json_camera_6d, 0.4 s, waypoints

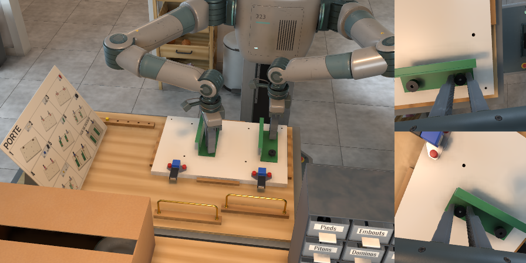R 44 50 1619, 1 77 64, -21 -63 75, 25. L 268 4 1672, 1 76 65, 12 -64 76, 25. Base. Camera 1935, -1 -76 -65
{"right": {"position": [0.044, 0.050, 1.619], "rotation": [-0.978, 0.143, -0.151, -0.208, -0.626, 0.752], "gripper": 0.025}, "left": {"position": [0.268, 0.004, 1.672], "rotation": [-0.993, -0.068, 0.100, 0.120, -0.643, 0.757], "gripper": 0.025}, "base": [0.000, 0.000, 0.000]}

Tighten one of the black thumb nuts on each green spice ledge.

{"right": {"position": [0.044, 0.049, 1.619], "rotation": [-0.438, 0.587, -0.681, -0.899, -0.273, 0.343], "gripper": 0.040}, "left": {"position": [0.268, 0.002, 1.672], "rotation": [-0.701, 0.471, -0.535, -0.713, -0.448, 0.539], "gripper": 0.040}, "base": [0.000, 0.000, 0.000]}
